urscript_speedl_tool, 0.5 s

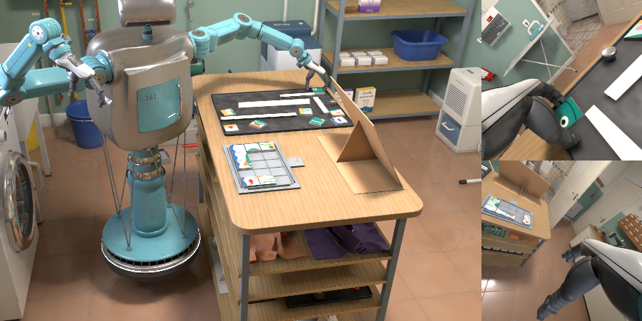R -453 688 1492, 0 100 0, 90 0 -43, 96, tips 15 -12 123, 21 106 124, 4 106 125. L 380 1023 2380, 1 100 0, -99 1 -10, 65, tips 16 -7 124, 24 -87 125, 7 -87 126. Base. Camera 1050, 1 52 86, 100 -2 0

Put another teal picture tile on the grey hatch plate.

speedl(in_tool([0.000, 0.000, 0.000, 0.00, 0.00, 0.00]), a=5) # right
rq_move(0) # right
set_thumb([0.000, 0.000, 0.000]) # right
set_index([0.000, 0.000, 0.000]) # right
set_middle([0.000, 0.000, 0.000]) # right
speedl(in_tool([0.000, -0.007, 0.012, 0.00, 0.00, 0.00]), a=5) # left
rq_move(85) # left
set_thumb([0.000, 0.000, 0.000]) # left
set_index([-0.002, 0.001, 0.000]) # left
set_middle([0.000, 0.000, 0.000]) # left
set_base([0.000, 0.000, 0.000])
